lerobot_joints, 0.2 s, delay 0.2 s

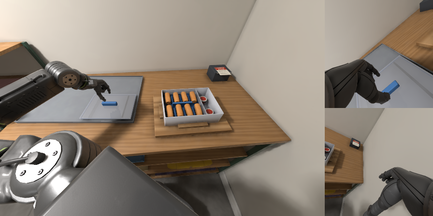R joints 14 132 18 107 -55 71 -154, 398 -316 390, 0 0 -100, 100 0 0, 81, tips 13 -10 103, 18 89 104, 3 90 105, -11 90 102, -24 88 86. L joints 98 125 -91 127 77 -62 36, 311 506 97, 6 -14 -99, -88 -47 2, 30, tips 13 -10 105, 13 -69 106, 5 -36 62, -8 -34 55, -18 -32 50. Torso joints 619. Base. Head 33 48. Camera 116 43 467, 56 36 -75, 54 -84 0
{"right_j1.pos": 14.5, "right_j2.pos": 132.0, "right_j3.pos": 18.2, "right_j4.pos": 107.1, "right_j5.pos": -54.6, "right_j6.pos": 71.1, "right_j7.pos": -153.8, "right_grip.pos": 100, "right_thumb_x.pos": 12.5, "right_thumb_y.pos": -10.4, "right_thumb_z.pos": 103.3, "right_index_x.pos": 17.7, "right_index_y.pos": 89.0, "right_index_z.pos": 104.3, "right_middle_x.pos": 3.3, "right_middle_y.pos": 89.6, "right_middle_z.pos": 105.3, "right_ring_x.pos": -10.5, "right_ring_y.pos": 89.9, "right_ring_z.pos": 102.2, "right_little_x.pos": -23.7, "right_little_y.pos": 87.8, "right_little_z.pos": 85.8, "left_j1.pos": 97.6, "left_j2.pos": 125.1, "left_j3.pos": -91.2, "left_j4.pos": 127.2, "left_j5.pos": 77.1, "left_j6.pos": -61.7, "left_j7.pos": 35.7, "left_grip.pos": 38, "left_thumb_x.pos": 13.1, "left_thumb_y.pos": -9.7, "left_thumb_z.pos": 104.6, "left_index_x.pos": 12.7, "left_index_y.pos": -68.6, "left_index_z.pos": 105.7, "left_middle_x.pos": 5.3, "left_middle_y.pos": -36.4, "left_middle_z.pos": 62.1, "left_ring_x.pos": -8.0, "left_ring_y.pos": -34.0, "left_ring_z.pos": 55.5, "left_little_x.pos": -17.9, "left_little_y.pos": -32.3, "left_little_z.pos": 50.2, "t1.pos": 618.9, "forward.pos": 0.0, "left.pos": 0.0, "turn_left.pos": 0.0, "pan.pos": 32.8, "tilt.pos": 48.4}

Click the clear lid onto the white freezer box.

{"right_j1.pos": 14.6, "right_j2.pos": 131.9, "right_j3.pos": 18.0, "right_j4.pos": 107.5, "right_j5.pos": -54.8, "right_j6.pos": 70.9, "right_j7.pos": -153.6, "right_grip.pos": 100, "right_thumb_x.pos": 12.5, "right_thumb_y.pos": -10.3, "right_thumb_z.pos": 103.3, "right_index_x.pos": 17.8, "right_index_y.pos": 89.0, "right_index_z.pos": 104.3, "right_middle_x.pos": 3.3, "right_middle_y.pos": 89.6, "right_middle_z.pos": 105.3, "right_ring_x.pos": -10.6, "right_ring_y.pos": 89.9, "right_ring_z.pos": 102.2, "right_little_x.pos": -23.7, "right_little_y.pos": 87.8, "right_little_z.pos": 85.8, "left_j1.pos": 98.3, "left_j2.pos": 127.1, "left_j3.pos": -97.1, "left_j4.pos": 127.5, "left_j5.pos": 71.6, "left_j6.pos": -57.1, "left_j7.pos": 39.8, "left_grip.pos": 38, "left_thumb_x.pos": 13.0, "left_thumb_y.pos": -9.3, "left_thumb_z.pos": 104.9, "left_index_x.pos": 12.7, "left_index_y.pos": -68.8, "left_index_z.pos": 105.7, "left_middle_x.pos": 5.3, "left_middle_y.pos": -36.4, "left_middle_z.pos": 61.4, "left_ring_x.pos": -8.0, "left_ring_y.pos": -33.7, "left_ring_z.pos": 55.4, "left_little_x.pos": -17.7, "left_little_y.pos": -32.3, "left_little_z.pos": 50.3, "t1.pos": 620.6, "forward.pos": 0.1, "left.pos": 0.0, "turn_left.pos": 0.0, "pan.pos": 32.8, "tilt.pos": 48.3}
